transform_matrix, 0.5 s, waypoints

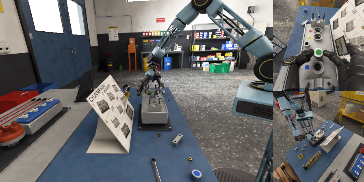R 621 197 148, -39 64 -66, 84 55 4, 26, tips 0 -26 176, 30 95 176, 0 24 177, -30 95 176. Base. Camera 149 944 465, 60 -73 -33, -78 -62 -3
matrix: -0.385 0.837 -0.390 0.621 0.535 0.547 0.644 0.197 0.752 0.039 -0.658 0.148; gripper: 0.026; thumb: 0.000 -0.026 0.176; index: 0.030 0.095 0.176; middle: 0.000 0.024 0.177; ring: -0.030 0.095 0.176
base: 0.000 0.000 0.000

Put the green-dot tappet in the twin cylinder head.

matrix: -0.385 0.837 -0.389 0.621 0.535 0.546 0.645 0.198 0.752 0.040 -0.658 0.134; gripper: 0.011; thumb: 0.000 -0.017 0.173; middle: 0.000 0.010 0.173
